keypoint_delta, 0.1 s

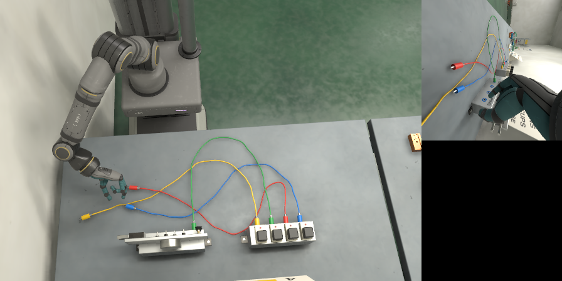R -294 1177 286, 9 71 -70, 99 -1 12, 17, tips 13 19 104, 13 60 106, 6 36 62. Base. Camera 1282, 0 93 37, 100 0 0

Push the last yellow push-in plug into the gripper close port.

R509510504460489497469484477t501500500i500500499m500500500 B500500500
